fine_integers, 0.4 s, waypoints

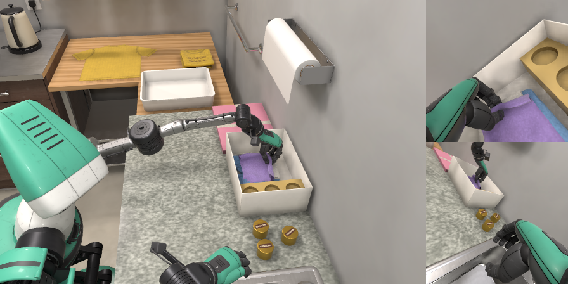R 585 -258 131, 14 16 -98, 79 57 21, 43, tips 15 18 124, 21 76 126, 4 76 125, -12 77 122, -28 79 109. L 823 184 66, 0 0 -100, -100 0 0, 0, tips 15 -39 124, 21 -54 125, 4 -55 125, -12 -49 122, -28 -52 109. Base. Camera 498 -669 890, 11 76 -64, 99 -13 0
58489,-25787,13108,13867,27385,3268,4331,1512,1763,12414,2078,7577,12564,418,7610,12524,-1237,7677,12156,-2771,7876,10905,82266,18355,6560,-22151,22247,-9,46,1471,-3930,12362,2103,-5410,12525,400,-5543,12509,-1230,-4926,12171,-2784,-5179,10915,0,0,0

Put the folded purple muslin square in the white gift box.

58472,-25722,13131,13866,27384,3266,4341,1517,1750,12489,2071,7586,12631,421,7616,12521,-1229,7627,12152,-2765,7894,10904,83096,18333,6283,-21981,22053,-316,2,1621,-4725,12057,2075,-4877,12325,412,-5310,12407,-1229,-4913,12169,-2776,-5175,10915,8,-32,2
